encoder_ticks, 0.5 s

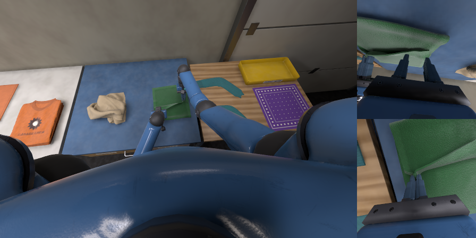R joints -12 38 48 3 -101 12, 576 -96 846, -26 0 -97, 0 100 0, 4. L joints -28 -11 112 -19 -68 30, 473 81 869, 62 0 -79, 0 100 0, 40. Torso joints 718. Base. Head -6 67. Camera 89 -6 1620, 38 -4 -92, -11 -99 0
1909,2479,2600,2084,898,2187,4,1729,1927,3321,1837,1279,2390,40,718,0,0,2048,1979,2813

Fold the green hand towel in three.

1909,2479,2599,2084,900,2187,0,1713,1962,3304,1854,1220,2393,0,718,0,0,2048,1979,2813
